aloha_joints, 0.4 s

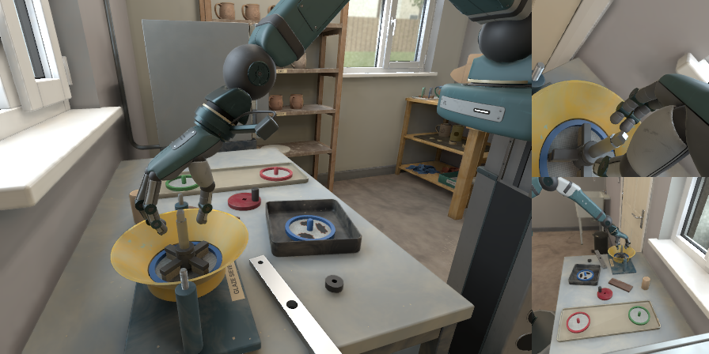R joints -25 58 75 8 0, 699 313 983, 3 1 -100, 91 42 3, 43, tips 15 18 124, 24 75 125, 7 76 125. Torso joints 774. Camera 564 688 1198, 2 -93 -36, -100 -2 -1
[-0.434, 1.014, 1.314, 0.137, 0.000, 0.44, 0.015, 0.018, 0.124, 0.024, 0.075, 0.125, 0.007, 0.076, 0.125, 0.774]

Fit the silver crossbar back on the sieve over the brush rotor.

[-0.460, 0.855, 1.456, 0.160, 0.017, 0.45, 0.015, 0.018, 0.124, 0.024, 0.076, 0.125, 0.007, 0.076, 0.126, 0.774]
